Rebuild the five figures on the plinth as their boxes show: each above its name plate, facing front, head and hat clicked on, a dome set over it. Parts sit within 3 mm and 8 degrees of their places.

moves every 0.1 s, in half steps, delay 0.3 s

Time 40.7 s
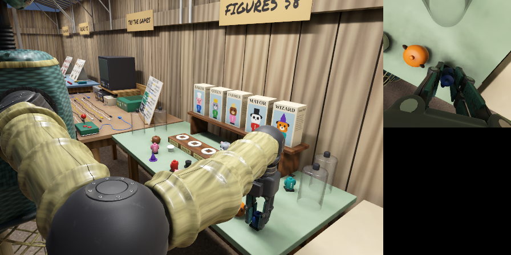C518 R548612400500600500579500438025e479545301

R446466583498472500500
R442484594500470500500e543476540
R444496594500470502500
R446500595500468502500
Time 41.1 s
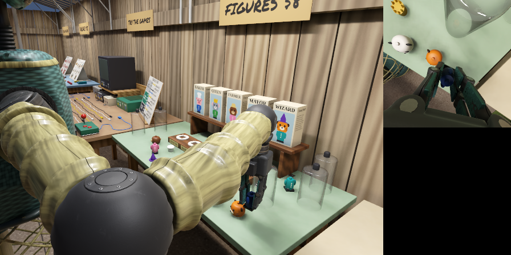C518 R539600412500600499587500451025e484540305

R451498599502468502500
R453496602502468502500
R457496602502470500500
R459498603502470500500e556472586
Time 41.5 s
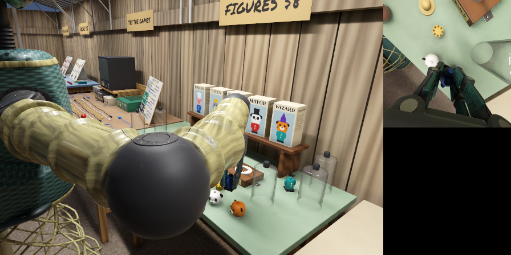C518 R527600433500600499596500473025e495533318

R464498605500468500500
R466500606500468500500
R470498608502468502500
R472498606502468502500
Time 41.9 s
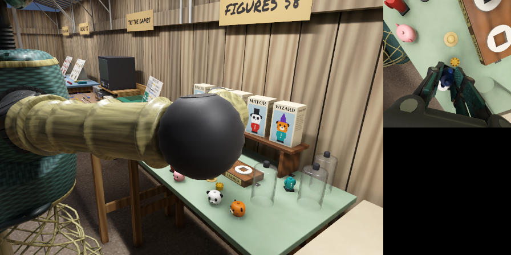C518 R519599452500600499600500494025e508526337

R476498605502470500500e538486603
R478498609502470500500
R481498610502468500500
R485496612502468500500
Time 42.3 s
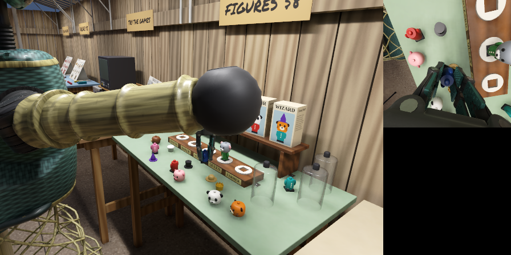C518 R512599478500600499598500521025e517520361

R487498609502470500500
R489498609502468500500e515502607
R493498608502468500500
R495498610502470500500
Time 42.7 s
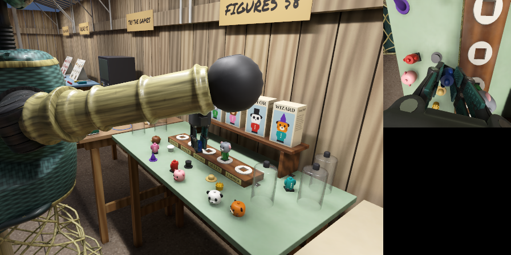C518 R508598502500600499590501544025e522517386

R496504604502472498500
R499514595502472498500
R501522573502478500500
R502526542502488500500
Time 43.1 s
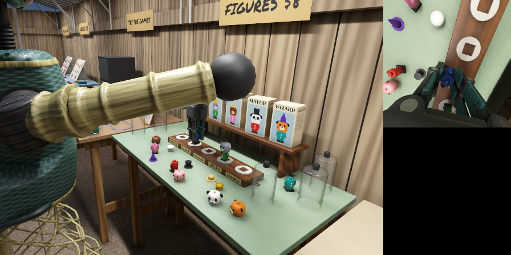C518 R506598526500600499577501564025e523517410

R503520518
hold
hold
hold
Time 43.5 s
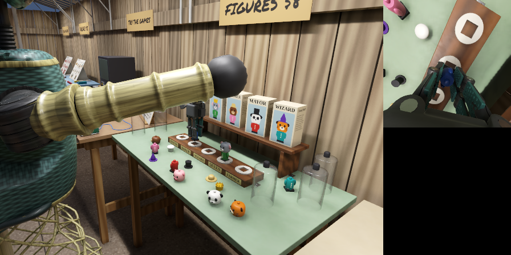C518 R506603537500600499570501572025e523520421

hold
hold
R498510500
R498518500
R498520502
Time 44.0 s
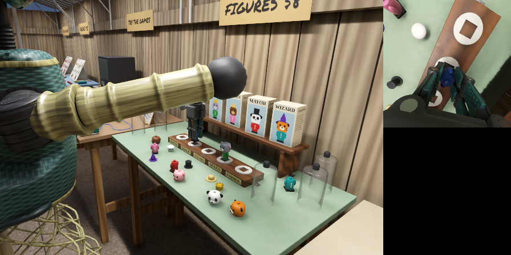C518 R506604537500600500570500572025e523520421

R500514502
R500512500
R500510500e502512500
R500506500
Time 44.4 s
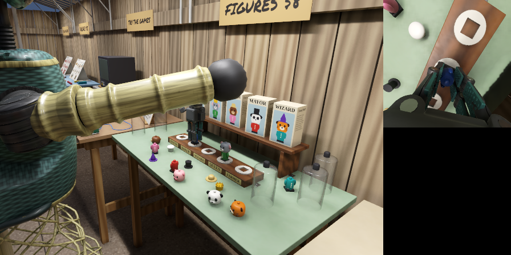C518 R506608537500600500570500572025e523522422

hold
hold
R500502500500500500540
R500502500500500500540
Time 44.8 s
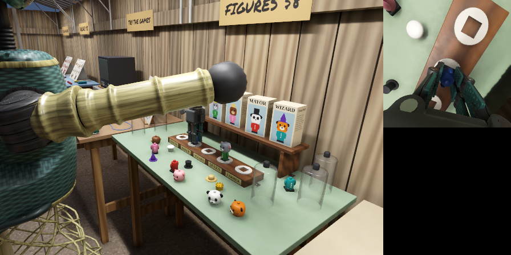C518 R506609537500600500570500572025e523524422

R500502500500500500540
R498500500500500500530
hold
hold
R500492500
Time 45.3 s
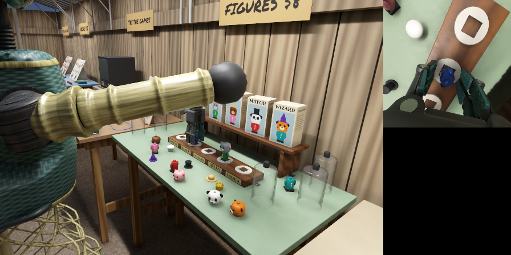C518 R506609537500600500570500572072e523524421

R500480500
R496462490500502500500
R492446473500508500500
R488446447500516500500
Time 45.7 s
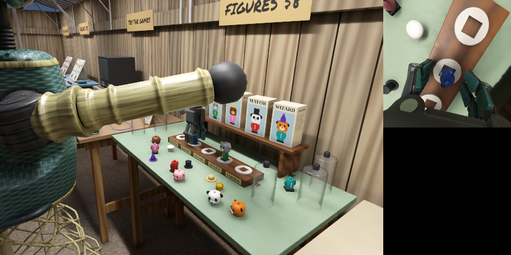C518 R506607537500600500570500572072e523523421

R482466420500526500500
R479486404500532500500
R478502398498532500500e500496407
R476510398498532500500e498504407
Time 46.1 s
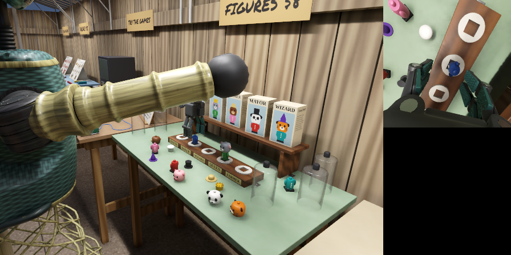C518 R504598529500600500576500565072e523516409

R476514398498534502500
R476512398498534502500
R476514396498534502500
R476514398498532500500
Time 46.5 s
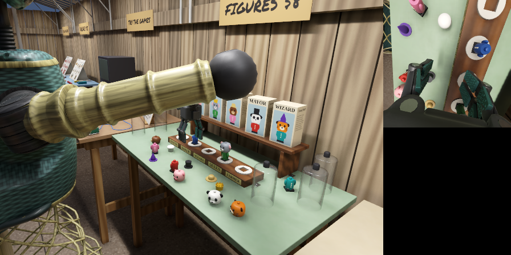C518 R499599504500600500591499541072e522516388

R476514398498532500500e480518398
R476516400498532502500
R478518408498530502500
R483520430498524500500
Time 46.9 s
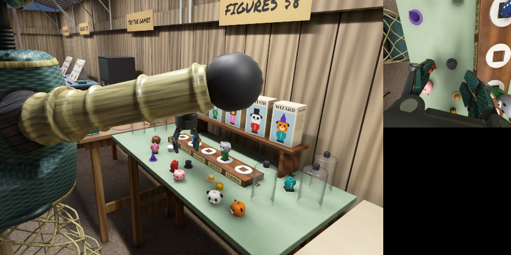C518 R494601484501600500598499520072e518518366

R489520457498514500500
R495516481498506500500
hold
hold
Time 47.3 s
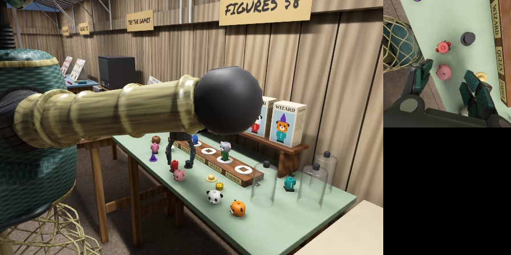C518 R490605465500600501600500499072e514522350

hold
hold
hold
R498514500
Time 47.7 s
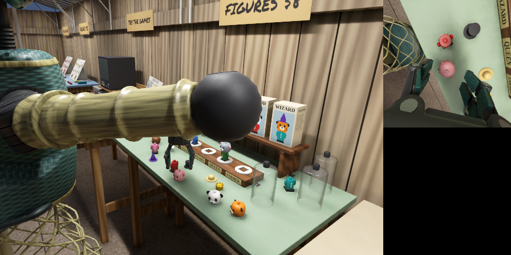C518 R490607465500600500600500498072e513523350

R498528502
R498540502
R498544500
R500538500
R500526500e504520501
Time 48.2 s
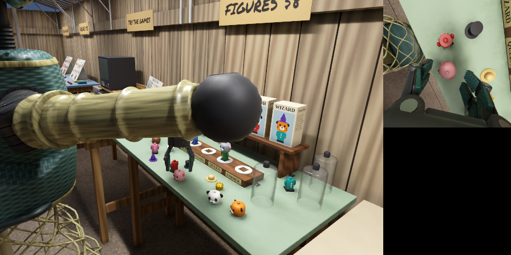C518 R490612465500600500600500498072e515524351

R498512502e502512502
hold
hold
R500500500
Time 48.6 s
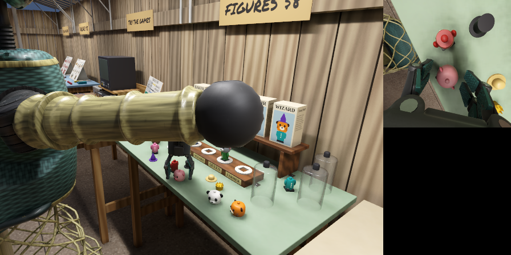C518 R490618465500600500600500498072e516528352

hold
hold
R498498500500500500460
hold
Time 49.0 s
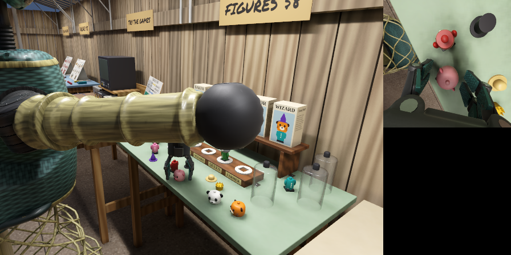C518 R490618465500600500600500498072e515528352

hold
hold
hold
hold
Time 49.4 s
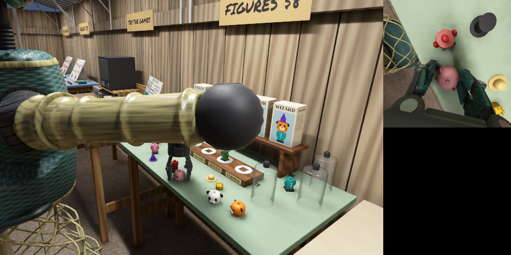C518 R490618465500600500600500498041e515528352

R500492500
R500478500
R502456510
R506432523
R509430547498504500500
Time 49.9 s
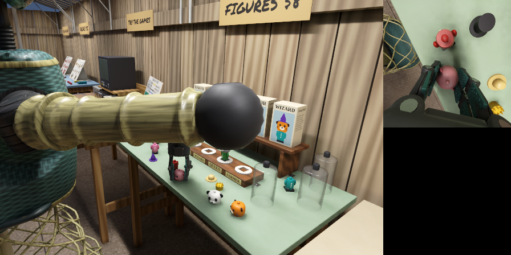C518 R490615465500600500600500498041e515527351

R516442576498506500500e521468572
R521458598500506500500e525470595
R524470606500508500500e524472600
R524472606502508500500
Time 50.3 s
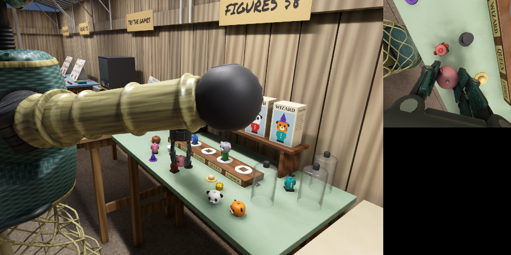C518 R493601478500600499600500496041e517519361

R524474604502508500500
R526474603502508498500
R524474606502508498500
R524474606502508500500
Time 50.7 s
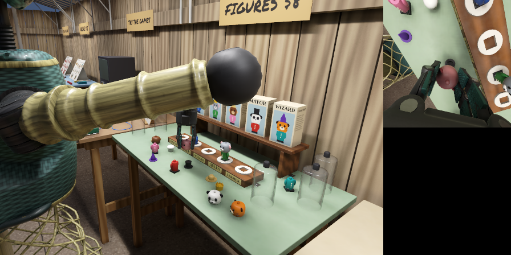C518 R498595501499600499599501489041e521513383

R524474606502508500500e501494595
R523486598502506498500e499502587
R522506590502506498500
R517522568
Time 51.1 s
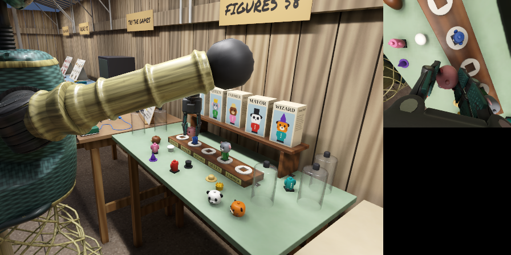C518 R503590521499600499599501484041e521510405

R510528539
R506522515502502498500
hold
hold
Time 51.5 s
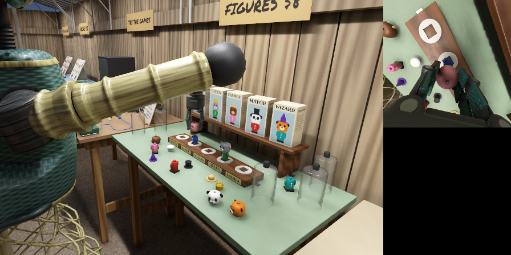C518 R506593537499600499598501481041e521512420

hold
hold
hold
hold
R496510499
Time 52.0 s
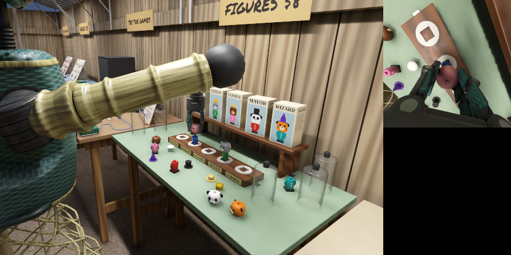C518 R507594537500600500598500481041e521513420

R496520499
R498520500
R498514500
R498516500
R500522500
